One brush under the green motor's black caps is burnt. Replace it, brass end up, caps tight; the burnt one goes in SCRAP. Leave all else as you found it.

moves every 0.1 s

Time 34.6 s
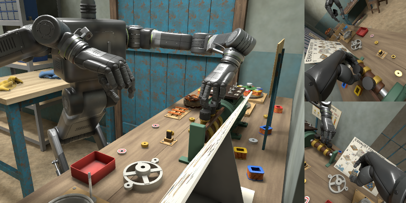C519 R481544390534594504589469467015t515526624i515568625m506543574r490541566l479539560e369531396 L548564430500600500576500565027t515474624i523432625m506433625r490460565l479461558e555523518

L500499501500479500500t502482495m500509497r500500497l501500497
L500499501500467500500t502481495i499510498m500510497r500500497
L499499501500457499500l500500498e508489529
L499499501500454500500r500500497l500500498
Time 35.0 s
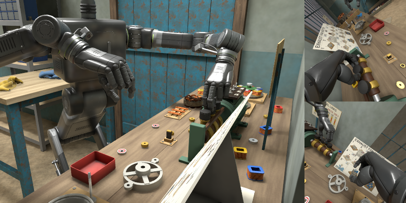C519 R481544390534594504589469467015t515526624i515568625m506543574r490541566l479539560e369531395 L548564430500600500542499591025t515473624i524432625m507433625r490460561l479461555e558521527

L499499501499455500500
L500499501500456500500r500499497l500499498
L499499501500455500500
L500499500500454500500
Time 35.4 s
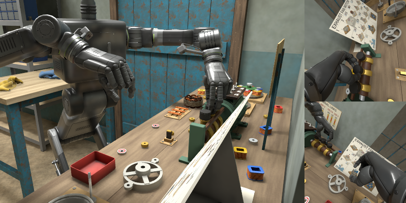C519 R481544390534594504589469467015t515526624i515568625m506543574r490541566l479539560e369531395 L548564430500600500481500598025t515473624i524433625m507433625r490459558l479460553e558516531

L500499500500452500500r500499498l500499498
L500499500500446500500
L500499500500441500500
L500499500500440500500r499498499
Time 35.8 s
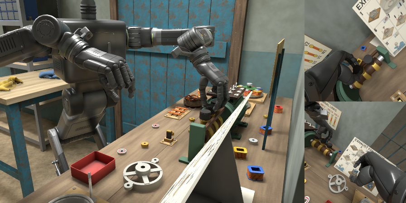C519 R481544390534594504589469467015t515526624i515568625m506543574r490541566l479539560e369531395 L548563430500600500420500560025t514474624i524433625m507434625r490459556l478459551e556515520

L500499500500439500500e479500449
L500500501501439500500e475489450
L500500501501439500500e470473451
L500500501501439500500e465466453
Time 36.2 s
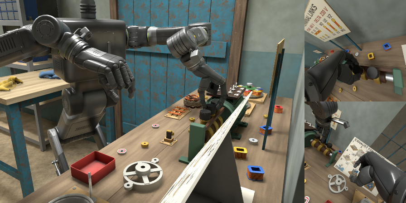C519 R481544390534594504589469467015t515526624i515568625m506543574r490541566l479539560e369531395 L548564430500600500402500480025t514474624i524434625m507434625r490457556l478459551e547510500

L501499501501438500500e461470456
L501499501501439500500e461485460
L501499501500443500500e467502466
L501499501499456500500t505480494l500499500e476507476
